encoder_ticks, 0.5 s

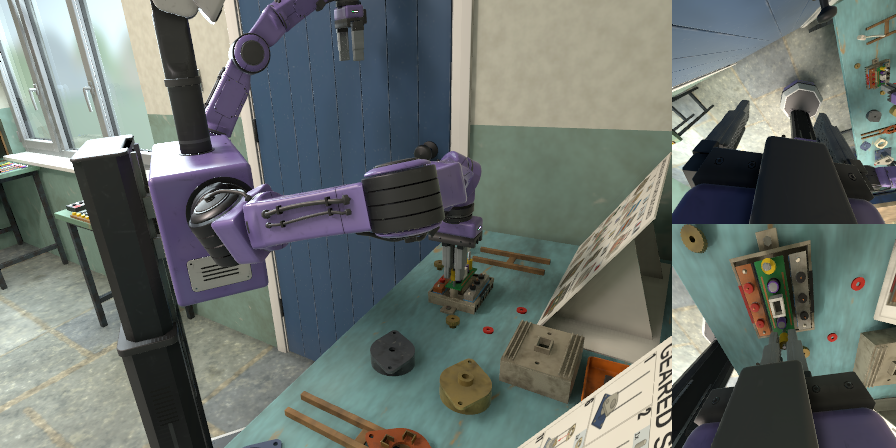R joints 112 48 63 103 -50 -93 42, 505 -214 80, 0 0 -100, 57 -82 0, 13. L joints 153 6 1 35 66 -162 68, 509 300 503, 0 0 -100, 0 -100 0, 94. Torso joints 671. Base. Camera 25 -925 543, 29 88 -37, 94 -34 -8
3326,2598,2766,3218,1480,994,2531,13,3790,2113,2063,2449,2799,204,2822,94,671,0,0,2048

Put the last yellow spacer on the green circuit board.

3310,2596,2758,3219,1457,1018,2525,0,3790,2113,2063,2449,2800,204,2822,94,671,0,0,2048
